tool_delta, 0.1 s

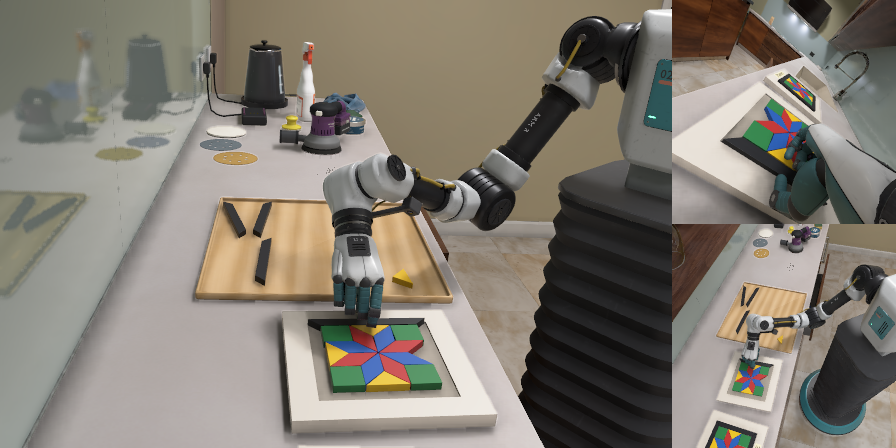R 79 523 862, 4 98 -18, 11 -19 -98, 13, tips 18 27 106, 18 66 107, 6 43 74, -10 40 66, -22 40 59. Base. Camera 548, 2 38 92, 100 -6 0

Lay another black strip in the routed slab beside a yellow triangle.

R500501490500500500501t500500500i500500500m500501500r500500500l501499501 B500500500
